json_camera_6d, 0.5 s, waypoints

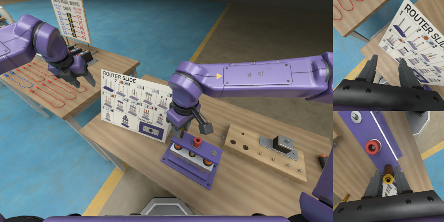R 51 69 449, 0 65 76, -76 50 -42, 31. L -331 -113 515, -6 35 94, 98 -13 12, 51. Base. Head 0 50. Camera 637, 0 -64 -77
{"right": {"position": [0.051, 0.069, 0.449], "rotation": [0.655, 0.576, -0.490, -0.756, 0.502, -0.420], "gripper": 0.031}, "left": {"position": [-0.331, -0.113, 0.515], "rotation": [-0.165, -0.929, 0.332, 0.984, -0.134, 0.116], "gripper": 0.051}, "base": [0.000, 0.000, 0.000], "head": [-0.001, 0.872]}

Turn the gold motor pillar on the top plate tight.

{"right": {"position": [0.050, 0.069, 0.449], "rotation": [0.403, 0.697, -0.593, -0.915, 0.309, -0.258], "gripper": 0.016}, "left": {"position": [-0.331, -0.112, 0.515], "rotation": [-0.154, -0.931, 0.331, 0.986, -0.124, 0.111], "gripper": 0.051}, "base": [0.000, 0.000, 0.001], "head": [-0.005, 0.872]}
